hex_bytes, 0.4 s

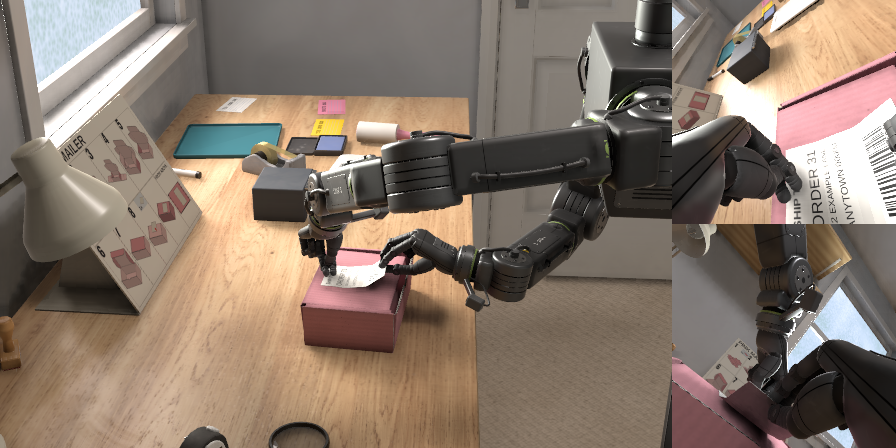R 67 737 1406, -85 47 23, -45 -88 12, 0, tips 12 33 104, 18 42 105, 5 43 105, -9 36 47, -18 35 43. L -28 758 1428, 1 100 -6, 28 -7 -96, 0, tips 12 -54 96, 17 -33 101, 4 -30 98, -8 -36 47, -19 -35 43. Base. Camera 1590, -1 43 90, 100 2 0

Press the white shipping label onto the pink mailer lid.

800800800800800800CEB80177580280588F8018028948018017F18117FC7FA813800800800800800800FFF800800800800800800800800800800800800800800800800800800
